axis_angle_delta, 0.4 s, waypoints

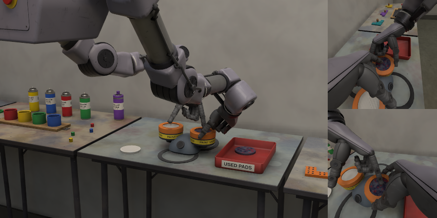R 608 -5 75, -27 57 -78, 94 34 -7, 52, tips 13 1 125, 25 93 127, 5 44 70, -11 40 62, -27 38 56. L 576 46 100, -46 -14 -87, -74 61 29, 73, tips 15 12 123, 26 -108 123, 5 -44 74, -11 -40 66, -27 -38 59. Base. Camera -524 -795 499, 74 63 -24, 65 -76 -1

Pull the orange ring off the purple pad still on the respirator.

right position: 0.0 0.0 1.1; rotation: -0.01 -0.56 0.83 0.2; gripper: 3.7; thumb: 0.7 4.9 -0.8; index: -0.4 -4.7 -0.9; middle: 0.0 0.0 -0.4; ring: 0.0 0.1 -0.5; little: 0.0 0.1 -0.3
left position: -0.5 0.2 -1.4; rotation: 0.71 0.69 0.13 2.4; gripper: 7.2; thumb: 0.1 0.0 0.0; index: 0.0 0.2 0.0; middle: 0.0 0.1 -0.1; ring: 0.0 0.0 0.0; little: 0.0 0.0 0.0
